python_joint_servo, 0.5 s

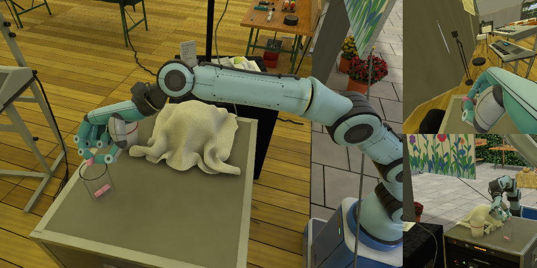R joints -18 33 12 37 25 47 30, 1106 397 126, 6 72 -70, 100 -8 0, 0, tips 21 41 128, 22 66 130, 8 52 79, -12 50 70, -26 48 63. Camera 776 675 571, 20 -69 -69, -95 -31 3
arm.servo_j([-0.309, 0.571, 0.208, 0.650, 0.432, 0.812, 0.517])
arm.gripper.move(0.000)
arm.move_thumb(0.021, 0.041, 0.128)
arm.move_index(0.022, 0.066, 0.130)
arm.move_middle(0.008, 0.052, 0.079)
arm.move_ring(-0.012, 0.050, 0.070)
arm.move_little(-0.026, 0.048, 0.063)

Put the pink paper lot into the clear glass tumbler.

arm.servo_j([-0.315, 0.584, 0.219, 0.651, 0.437, 0.787, 0.510])
arm.gripper.move(0.001)
arm.move_thumb(0.021, 0.044, 0.127)
arm.move_index(0.022, 0.063, 0.129)
arm.move_little(-0.025, 0.048, 0.064)
